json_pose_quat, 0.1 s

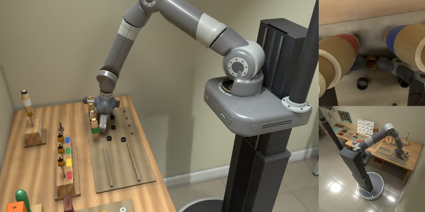R 525 -375 863, 17 -7 -98, -22 -98 3, 19, tips 0 -23 158, 30 124 157, 0 19 160, -30 122 160. Base. Camera 631 819 1721, -26 -80 -54, -95 31 1
{"arm": {"position": [0.525, -0.375, 0.863], "rotation": [0.026, 0.990, -0.107, 0.088], "gripper": 0.019, "thumb": [0.000, -0.023, 0.158], "index": [0.030, 0.124, 0.157], "middle": [0.000, 0.019, 0.160], "ring": [-0.030, 0.122, 0.160]}, "base": [0.000, 0.000, 0.000]}

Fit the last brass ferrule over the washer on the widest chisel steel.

{"arm": {"position": [0.525, -0.375, 0.864], "gripper": 0.003, "thumb": [0.000, -0.021, 0.157], "index": [0.030, 0.117, 0.163], "middle": [0.000, 0.015, 0.159], "ring": [-0.030, 0.118, 0.163]}}
